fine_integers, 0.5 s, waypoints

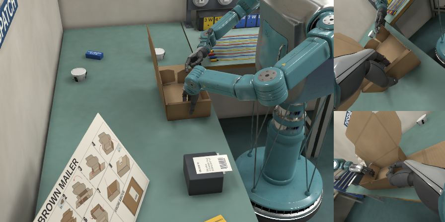R 363 -194 835, -1 99 -17, 97 -3 -23, 0, tips 33 78 94, 32 111 121, 6 40 64. L 490 35 806, 7 3 -100, 6 100 3, 31, tips 15 -24 125, 21 -70 125, 4 -70 125. Base. Camera 915 1273 1753, -21 -78 -59, -96 27 -1
36343,-19421,83476,-14399,-11498,-9552,0,3262,7791,9409,3179,11120,12064,557,3992,6378,49018,3505,80593,943,30709,503,3062,1487,-2446,12466,2110,-7002,12512,417,-7014,12510,0,0,0

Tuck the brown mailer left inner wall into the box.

36176,-19424,82978,-14434,-11396,-9457,0,3341,7815,9501,2573,10928,12182,554,3994,6369,49161,3202,79995,948,30708,836,2410,1498,-3265,12468,2109,-7102,12511,416,-7115,12508,-5,-2,-1
